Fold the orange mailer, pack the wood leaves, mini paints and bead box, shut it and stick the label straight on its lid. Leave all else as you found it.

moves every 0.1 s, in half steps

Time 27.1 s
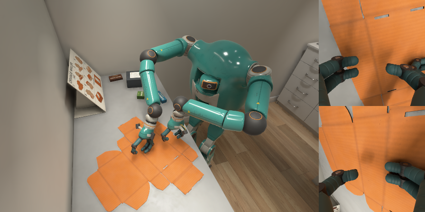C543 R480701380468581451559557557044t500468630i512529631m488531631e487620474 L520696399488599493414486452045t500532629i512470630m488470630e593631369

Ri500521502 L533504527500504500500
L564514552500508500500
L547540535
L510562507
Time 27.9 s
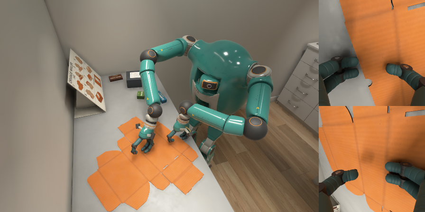C543 R480701380468581451558557557044t500468630i512530631m488531631e487620474 L529708406488599493412486455044t500532629i512471627m488471630e596637368

Li500498504m500499501
hold
L496510495i500497505m500498502
L488506487i500497506
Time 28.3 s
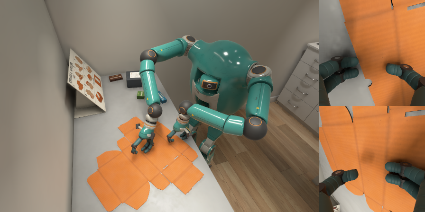C543 R480701380468581451558557557044t500468630i512529631m488531631e487620474 L529707406489599493412487455045t500532629i512470628m488470630e596637368

L484502482i500496506m500498502
L487504482
L490508487i500499505
L493510488m500501499
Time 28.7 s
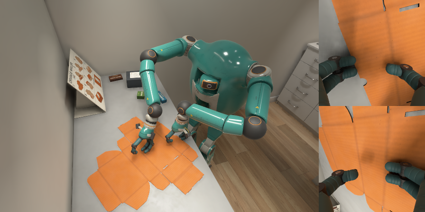C543 R480701380468581451559558557044t500468630i512529631m488531631e487620474 L527706404489599494412487454048t500532629i512466631m488467632e595637369

L493510488i500502504m500502499
L492510486i500503503m500503498
L491510484i500504503m500504498
Li500505503m500505498
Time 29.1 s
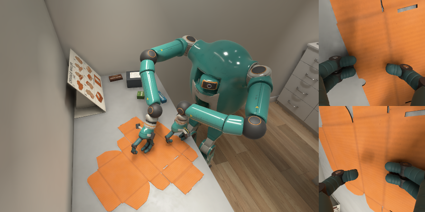C543 R480701380468581451558558557044t500468630i512529631m488531631e487620474 L526706404489599494412488454049t500532629i512467631m488464631e595637369

L492508486i500504502m500507498
L492504486i500504502m500509498
L491502484i500505502
L491498484m500511497
L491494484i500503501m500512497
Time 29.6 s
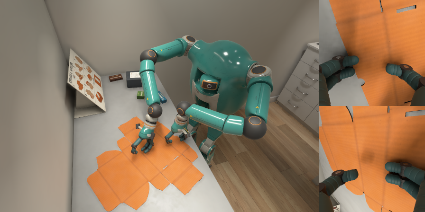C543 R480701380468581451558558557044t500468630i512529631m488531631e487620474 L526706403489599494412487454048t500532629i512471633m488463632e595637369

L489488486i500501500m500514496
L488482487i500500499m500515495
L485478486i500498498m500517495
R503528508 L484476485m500518494
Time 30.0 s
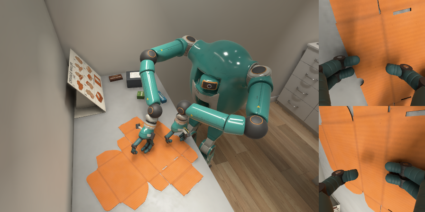C543 R480701380468581451558558557044t500468630i512530631m488531631e487620474 L526703402489599494412487455048t500532629i512472632m488462632e596635368

L480474483i500498499m500520494
L480472483m500518494
L485478486m500497501
L484482482m500491504
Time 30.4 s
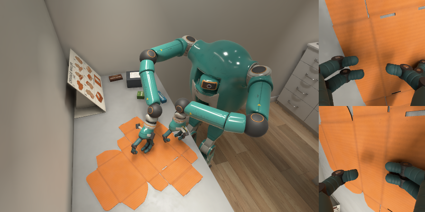C543 R480701380468581451559557557045t500468630i512530631m488531631e487620474 L522698399488599493412486455040t500532629i512470631m488479627e595632368

L489490488m500491504
Lm500495502
hold
L499502498
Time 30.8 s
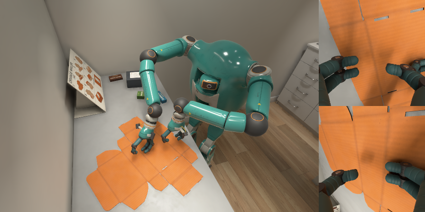C543 R480701380468581451559557557044t500468630i512530631m488531631e487620474 L521696397488599493412486455045t500532629i512470631m488471631e595631369

L505502504m500499500
L533502527500504500500
Ri500519503 L557508549500506500500
L542536536
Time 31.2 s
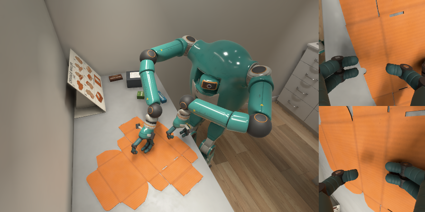C543 R480701380468581451559557557045t500468630i512530631m488531631e487620474 L529697404487599493411485457045t500532629i512470631m488470631e598632367

L512562509502502499500
L495560496
L494542495
L496522498
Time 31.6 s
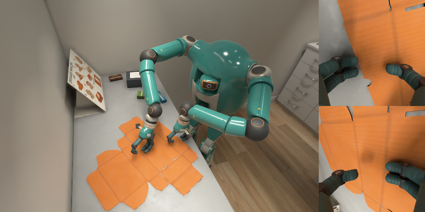C543 R480701380468581451559557557045t500468630i512530631m488531631e487620474 L529707404488599494411486458045t500532629i512470628m488470630e598638368

Li500499502
hold
Li500498504
Lm500499501
R501532504i500518503 L496504498i500498505
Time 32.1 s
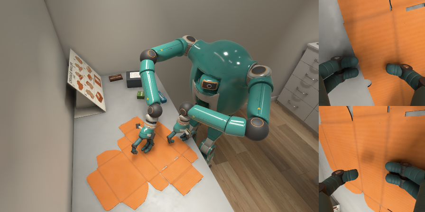C543 R480701380468581451559557557045t500468630i512530631m488531631e487620474 L529707404488599494410487458045t500532629i512470628m488470630e598638368

R501536504 L498498497498498501500
Ri500518502 L499496498498490501500i500497504
R501536504 L502500499501480502500i500497503
L503500500501474502500
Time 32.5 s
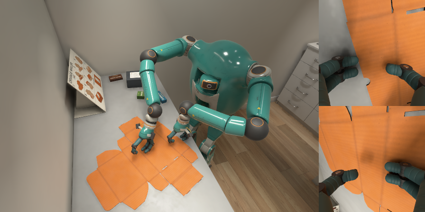C543 R480702380469582452559556558044t500468630i512529631m488530631e487620474 L529706404488599493414486451045t500532629i512470632m488469631e597638368

Ri500519503 L504498499500472500500i500498501
L503496500500472500500i500500499
L503500500500476500500i500501498
L499510498500486500500
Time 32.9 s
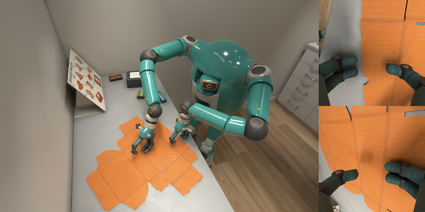C543 R480702380469582452559556558044t500468630i512529631m488530630e487620474 L530706404490599491425486435046t500532629i512469632m488469631e597638368

Ri500520504 L496520495i500501499
L496516495
hold
Lm500500501
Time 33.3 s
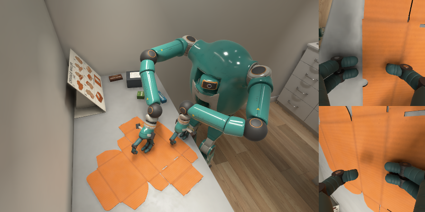C543 R480702381469582452559557558044t500468630i512529631m488530630e487620474 L530707404490599491427487433045t500532629i512470630m488470630e597639368

hold
Ri500521504 L495510494
Rm500501501 L488508487
L481506482
L486506485
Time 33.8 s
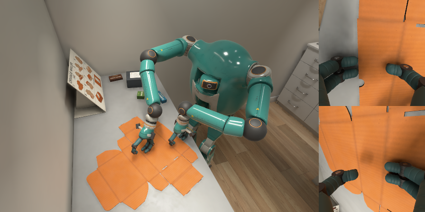C543 R480702380469582452559557558044t500468630i512529631m488530631e487620474 L529707403490599491427487433045t500532629i512469630m488469630e596639369

Rm500501500 L493506490m500500502
L493506490i500501501
L492506489
L492508489i500502501
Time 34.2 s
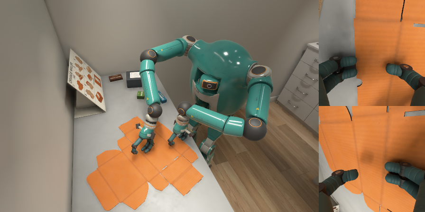C543 R480701380469582452559557558044t500468630i512529631m488530631e487620474 L528707403490599491427487433048t500532629i512467631m488467631e596639369

L492508489i500503501m500503501
Ri500521504 L492506489i500504501
Ri500521504 L489504488i500505500m500505500
Ri500522503 L489502488i500506500
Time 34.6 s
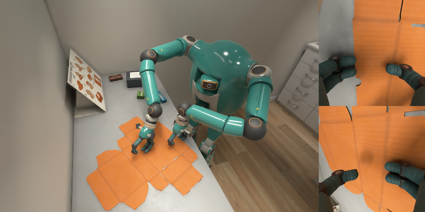C543 R480701381469582452559557558044t500468630i512529632m488530631e487620474 L528707402491599491427487433049t500532629i512466632m488466632e596639369

L492500489i500507499m500507499
L490496487i500508499
L489494488i500509498m500508498
L489488488m500509498
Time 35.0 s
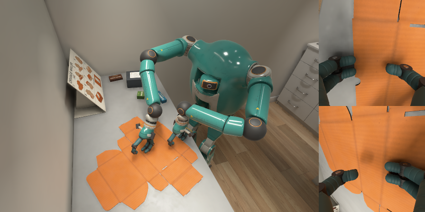C543 R480701380469582452559557558044t500468630i512529632m488531631e487620474 L528706402491599491427487433049t500532629i512465632m488465632e596638369

Rm500501499 L486484488i500510497m500510497
L485478486i500511496m500511497
L482476486i500512496
Ri500522502m500500501 L479474486i500512496m500512496
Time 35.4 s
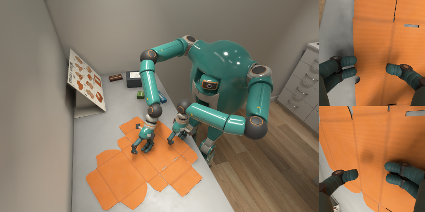C543 R480701380468582451559557558044t500468630i512529632m488531630e487620474 L526702400490599490427486433044t500532629i512472630m488470631e596636368

L486476488i500501499m500503498
L485478486i500495501m500496501
Rm500499500 L481482482i500494502m500494502
L485490486
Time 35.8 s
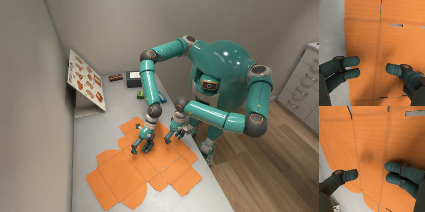C543 R480701380469582452559557558044t500468630i512529631m488531631e487620474 L523697397490599490427486433043t500532629i512472630m488472630e594633369

L492498493
hold
Ri500523502
L501502502
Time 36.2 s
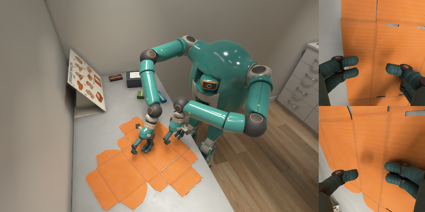C543 R480701380469582452559557558044t500468630i512529631m488531631e487620474 L522696397490599490427486433045t500532629i512470631m488470631e594633369

L522508519
L541518531500502500500
L539536528
L523550517500502500500
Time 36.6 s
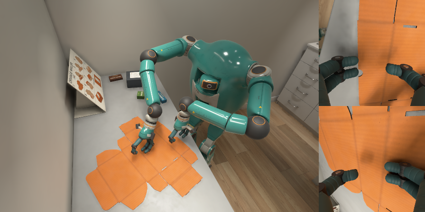C543 R480701380469582452559557558044t500468630i512529631m488530631e487620474 L528700402489599490426486434045t500532629i512470631m488470631e597635368

Ri500524502 L508546507
L499534498
L496524498
L499518498
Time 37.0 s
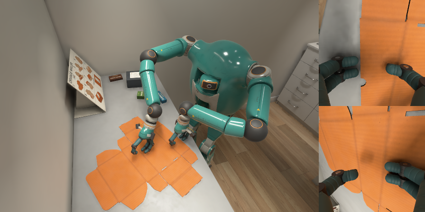C543 R480701380469582452559557558044t500468630i512529631m488530631e487620474 L529707403489599490426486435044t500532629i512470630m488470630e597640368

L499512498
Li500499501
L498510497i500498501m500498501
Lm500498502
L496510495i500498502
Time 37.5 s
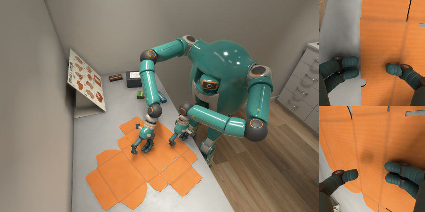C543 R480701380469582451559557558044t500468630i512529631m488530631e487620474 L530708403490599491426486435044t500532629i512471629m488471629e597640368

L489506488i500498502m500498502
L481504482i500498502
Ri500525502 L484506485i500498502m500498502
L489506488
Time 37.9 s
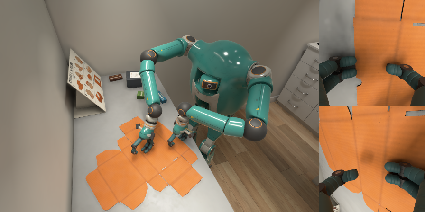C543 R480701380469582451559557558044t500468630i512529631m488530631e487620474 L528707401490599491426487435048t500532629i512466631m488466630e597639369

Li500502502m500502502
Li500503501
L491510492i500505501m500504501
L490510490m500505500
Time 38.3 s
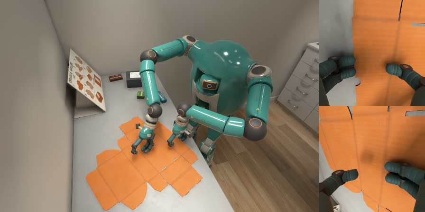C543 R480701380468581451559557558044t500468630i512529631m488530631e487620474 L527707401490599491425487435050t500532629i512465631m488465631e596639369

L490508490498500501500i500506500m500506500
L489506488i500507500m500507500
L489502488i500508500m500508500
L489500488i500509499m500509500
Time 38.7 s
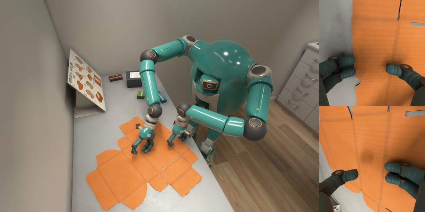C543 R480701380468581451559557557044t500468630i512529631m488530631e487620474 L527707401491599492425487435050t500532629i512465632m488465632e596639369

Ri500526502 L489498488i500511498m500510499
L489498488m500511498
Rm500501500 L489494488i500512497
L488492487i500513497m500512497
Li500513496m500512496
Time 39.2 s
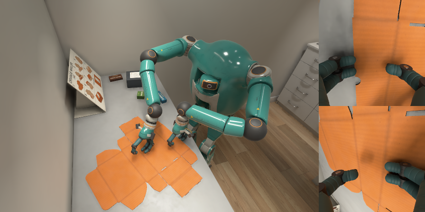C543 R480701380468581451559557557044t500468630i512529631m488530631e487620474 L527706401491599491425487435049t500532629i512466632m488466632e596639368

Li500513496m500513496
Li500514495
Lm500513495
Li500514495m500513495
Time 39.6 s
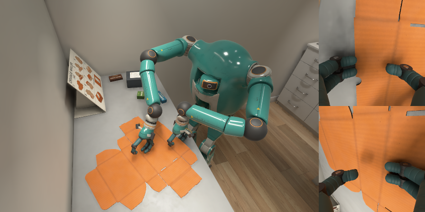C543 R479701380468581451558557557044t500468630i512529631m488530630e487620474 L528706401491599491425487435048t500532629i512467632m488467632e597639368

L486496491m500513495
Ri500526502 L486492491i500514495m500513495
L483488490m500513495
L483486490i500513495
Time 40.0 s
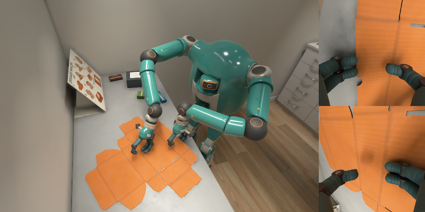C543 R479701380468581451558557557044t500468630i512529631m488530630e487620474 L528705401491599491425487435046t500532629i512469631m488469631e597638368

L483484490i500513495
L484484489i500509496m500510497
Ri500526502 L494490495i500494502m500495502
Rm500500501 L492488493i500490504m500491504
